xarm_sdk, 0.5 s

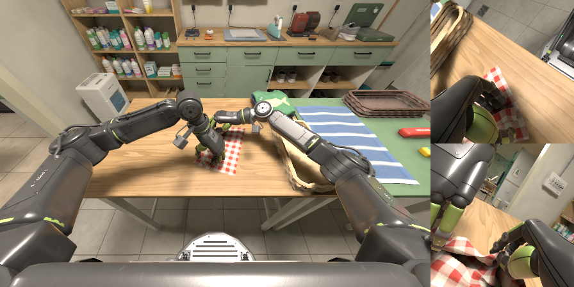R 529 11 34, -4 51 -86, 21 84 50, 0, tips 16 49 121, 29 52 125, 4 55 125, -13 48 122, -28 50 109. L 397 31 37, 8 29 -95, 22 93 30, 42, tips 15 -19 124, 21 -75 125, 4 -76 125, -12 -76 121, -28 -78 110. Base. Head 0 50. Camera 100 0 479, 64 0 -77, 0 -100 0
right.set_servo_cartesian([528.8, 10.9, 34.4, 149.9, -8.4, 170.8])
right.set_gripper_position(0)
right.move_thumb(15.7, 49.5, 120.8)
right.move_index(28.8, 52.0, 125.1)
right.move_middle(4.3, 54.8, 125.4)
right.move_ring(-12.8, 47.9, 121.6)
right.move_little(-28.0, 49.6, 109.3)
left.set_servo_cartesian([396.9, 31.2, 37.1, 162.3, 0.7, 166.6])
left.set_gripper_position(372)
left.move_thumb(15.1, -18.5, 124.3)
left.move_index(20.9, -75.3, 125.0)
left.move_middle(4.0, -75.6, 125.1)
left.move_ring(-12.4, -75.6, 121.4)
left.move_little(-27.6, -77.7, 109.5)
base.move(0.0, 0.0, 0.0)
head.move(-0.1, 50.0)

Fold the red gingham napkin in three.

right.set_servo_cartesian([528.7, 11.0, 34.4, 149.9, -8.4, 170.8])
right.move_thumb(19.3, 71.4, 108.5)
right.move_index(19.6, 36.4, 116.9)
right.move_middle(4.3, 45.1, 120.7)
right.move_ring(-12.8, 47.8, 121.6)
right.move_little(-27.9, 49.6, 109.3)
left.set_servo_cartesian([396.5, 29.5, 38.2, 163.2, 0.5, 166.6])
left.set_gripper_position(540)
left.move_thumb(15.0, -9.2, 124.3)
left.move_index(20.9, -84.8, 125.1)
left.move_middle(3.9, -85.3, 125.1)
left.move_ring(-12.5, -85.2, 121.4)
left.move_little(-27.7, -87.4, 109.6)
base.move(0.1, 0.0, 0.0)
